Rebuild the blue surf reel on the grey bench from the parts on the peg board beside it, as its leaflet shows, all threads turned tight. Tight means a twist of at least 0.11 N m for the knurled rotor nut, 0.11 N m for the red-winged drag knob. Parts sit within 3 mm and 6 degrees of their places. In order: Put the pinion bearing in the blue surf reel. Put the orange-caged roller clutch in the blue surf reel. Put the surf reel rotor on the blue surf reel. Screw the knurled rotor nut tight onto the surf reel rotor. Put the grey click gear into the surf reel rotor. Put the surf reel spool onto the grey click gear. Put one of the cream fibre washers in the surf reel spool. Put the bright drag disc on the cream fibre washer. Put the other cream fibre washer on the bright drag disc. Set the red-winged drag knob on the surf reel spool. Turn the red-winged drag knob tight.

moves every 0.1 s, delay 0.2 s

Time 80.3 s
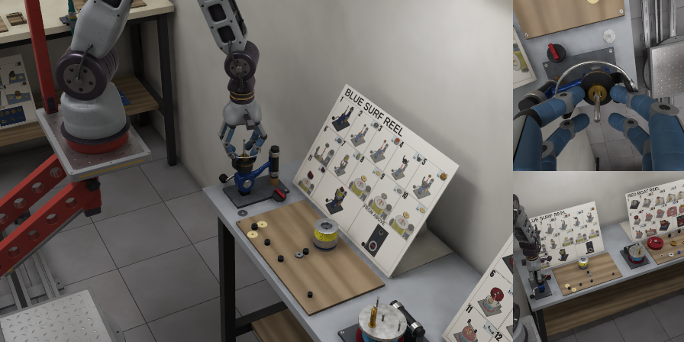C535 R494747621500600500410500456029t518477647i518522647m482520646r482480646e450601626

R495500493500441500500t500502500i500497499m500499500r500501500
R496499492500441500500t500505499i500493498m500494499r500506499
R498500492500441500500t500509497i500488496m500489496r500511496
R500500492500441500500t500499501i500503501m500504501r500496501
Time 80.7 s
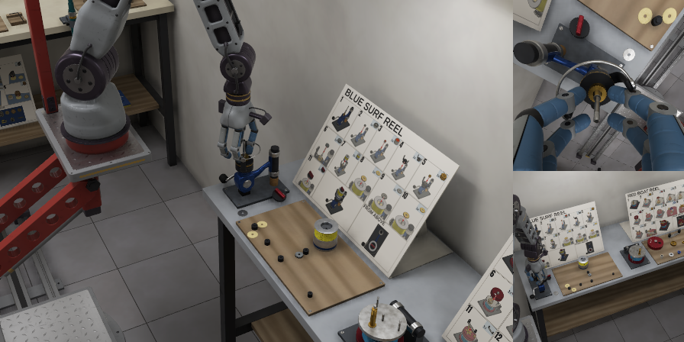C535 R492747618500600500469500405021t518480646i518517646m482517646r482483646e449601624

R502500492500441500500i500506501m500508502
R503501492500441500500t500496502i500507502
R504501493500441500500i500504501
R506500494500441500500t500500499i500501500
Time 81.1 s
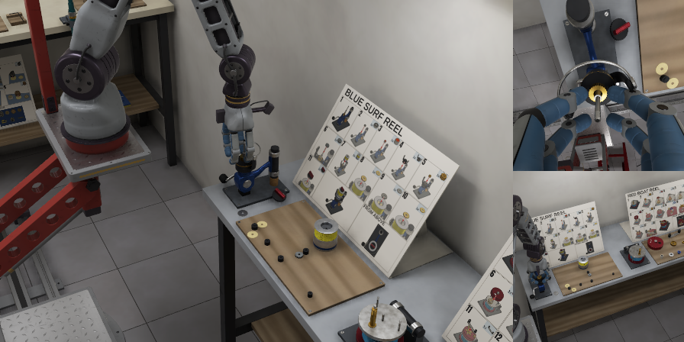C535 R492747615500600500549500413025t518479647i518520646m482519646r482481646e450601623

R507500495500441500500t500500499
R508500497501441500500i500499500
R509500499501441500500
R509500500500441500500
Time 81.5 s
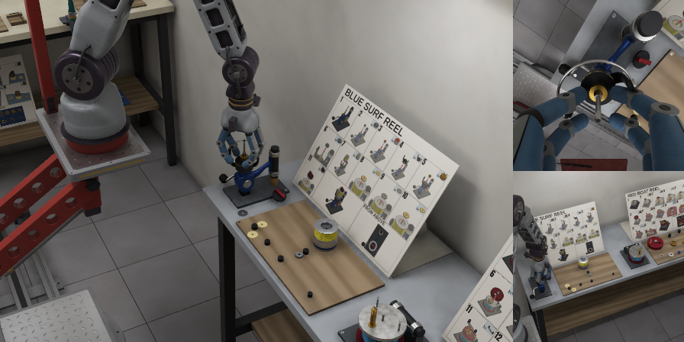C535 R495747613500600500597500476026t518479646i518521647m482520646r482480647e451602622

R508500502500440500500
R507500504500441500500
R507500505500441500500
R506500507500441500500
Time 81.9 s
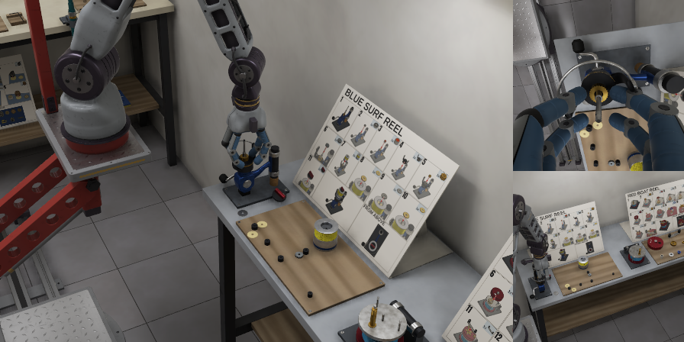C535 R498747614500600500583500556026t518479646i518521647m482520646r482480647e453602622

R504500508500441500500
R502500508500441500500
R501500508500441500500
R499500509501441500500
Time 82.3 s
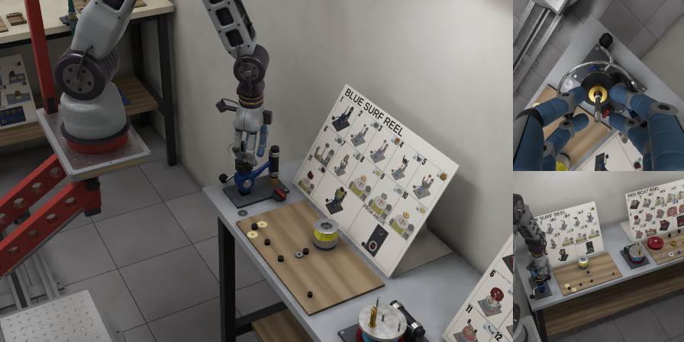C535 R500747616500600500516500599026t518479646i518521647m482520646r482480647e454603624

R497500509501441500500
R495500507500441500500
R495500506500443500500
R495501504500455500500
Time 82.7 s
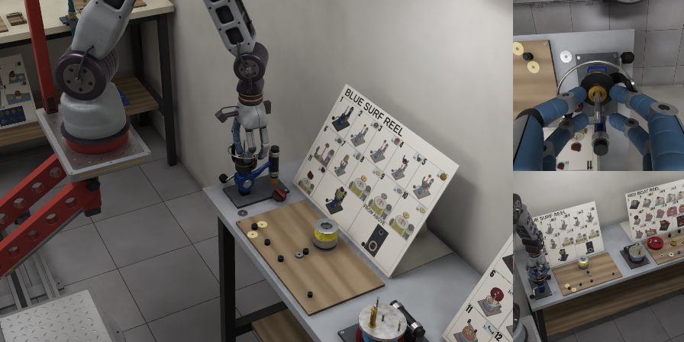C535 R499747620500600500438500579026t518479646i518521647m482520646r482480647e453602625

R496502502501469500500
R498502501500484500500
R499501500500494500500
R500500501
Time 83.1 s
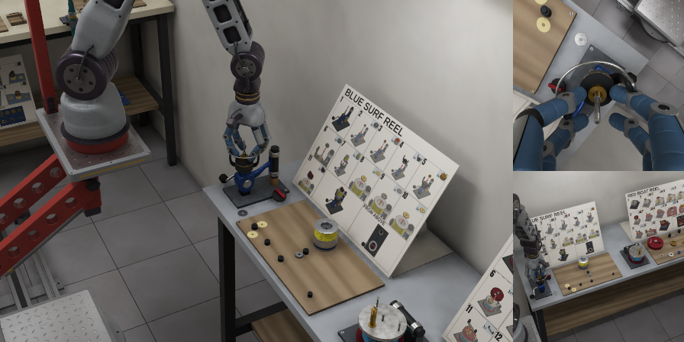C535 R498747621500600500409500541025t518479646i518521647m482520646r482480647e453602626

hold
hold
hold
Rt500501500i500498500m500499500r500502500
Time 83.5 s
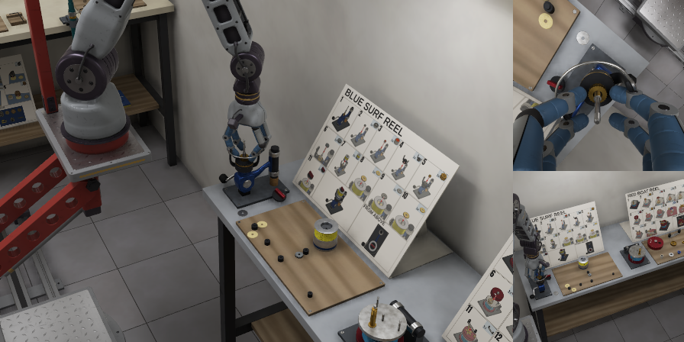C535 R498747621500600500408500540025t518479646i518521647m482520646r482480647e453602626

Rt500504500i500494500m500496500r500505500
R500501500
R500501499500501500500t500504500i500494500m500496500r500505500
Rt500499500i500499499m500496500r500505500
Rm500496500r500505500
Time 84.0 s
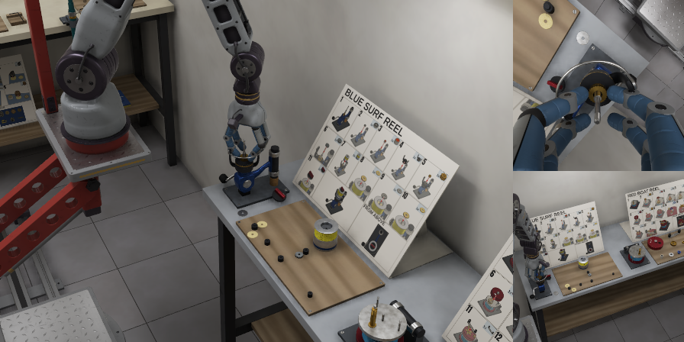C535 R498748621500600500409500540019t518482646i518517647m482517646r482484647e453602626

R500501500500501500500m500496500r500505500
Ri500499500m500496500r500505500
Rm500496500r500505500
R501500500500502500500m500495500r500505500
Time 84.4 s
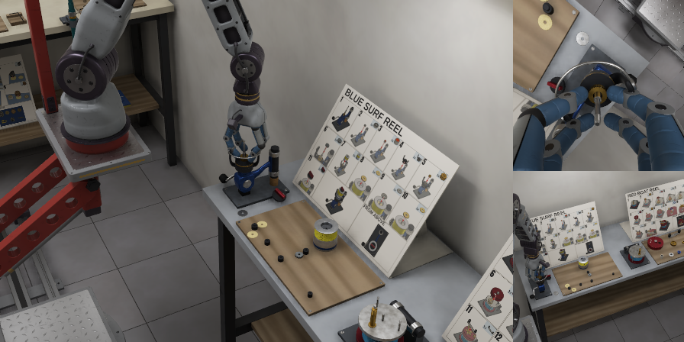C535 R498748621500600500409500542021t518481646i518517647m482513646r482489647e453602626

R502500499500512500500m500495500r500505500
R503500498500525500500m500495500r500503500
R505500496500540500500t500504499i500493498m500494498r500506497
R506501495500552500500t500514494i500478490m500481489r500520488
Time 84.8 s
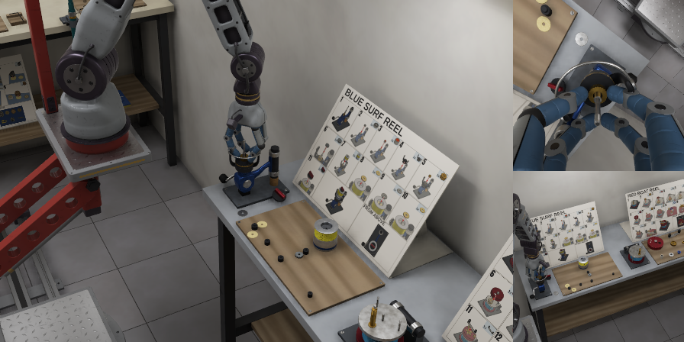C535 R498748621500600500414500551021t518481646i518517647m482508647r482494647e453603626

R505501493500558500500t500523489i500466481m500469479r500532478
R504500492500559500500t500525488i500463478m500466476r500535475
R502499491500559500500
R501500491500559500500
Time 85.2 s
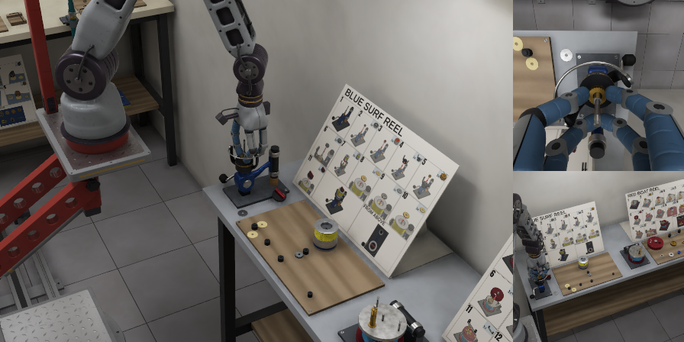C535 R500748619500600500469500595015t518484645i518515646m482506645r482496646e455603624

R499500491499559500500
R497500492499559500500
R495499493499559500500
R494499494500559500500
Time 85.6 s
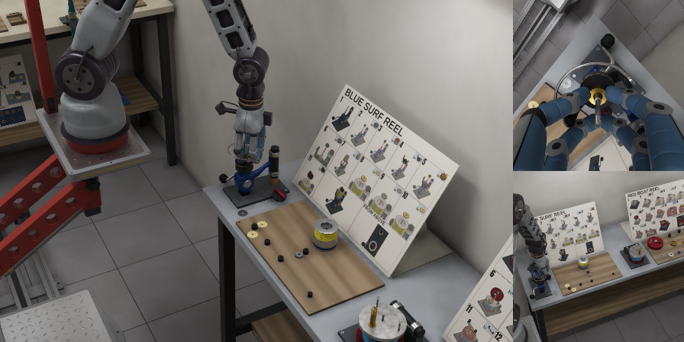C535 R500748615500600500549500587015t518484645i518515646m482506645r482496646e454603622

R493500495500559500500
R492500496500559500500
R491500498500559500500
R491500500500559500500
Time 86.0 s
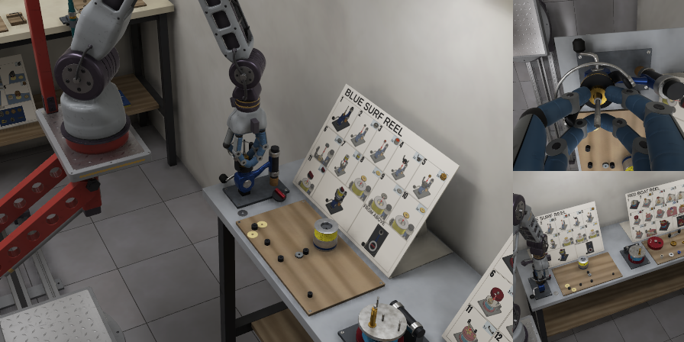C535 R498748613500600500594500533015t519484645i518515646m482506645r482496646e453603621

R491500502500558500500
R492500503499558501500
R493500505500559501500
R494500506500559500500
